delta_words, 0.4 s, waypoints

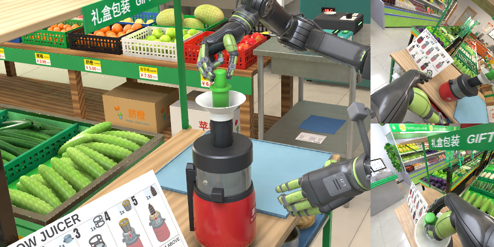R 52 449 1314, -1 75 -67, -100 0 2, 23, tips 15 25 124, 24 62 125, 6 64 126, -10 42 56, -22 42 51. L 202 558 992, -8 45 89, 91 -32 24, 96, tips 15 12 123, 21 -106 124, 4 -106 125, -13 -107 122, -28 -104 102. Base. Camera 905, -2 40 92, 100 6 0

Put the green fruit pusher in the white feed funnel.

R down 40 tipaway 0 close 15t501515496i499493498m500492497r500500500l501499501 L right 0 tipaway 0t500500500i500500500m500500500 B500500500
